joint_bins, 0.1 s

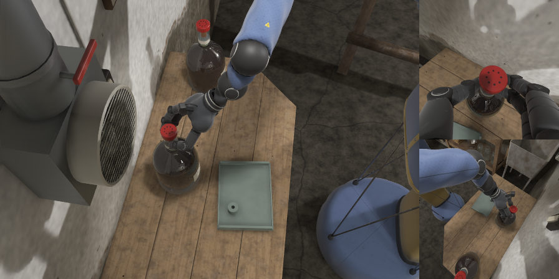R joints 118 9 -114 101 -51 -17 -117, 878 193 1069, 63 26 -74, 45 -89 8, 32, tips 0 -26 175, 15 29 178, -15 28 178. Torso joints 641. Base. Camera 613 745 2057, 14 -49 -86, -98 -20 -4

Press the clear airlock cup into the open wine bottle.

128 128 128 128 128 128 128 56 128 126 128 128 129 128 128 129 128 128 128 128 128
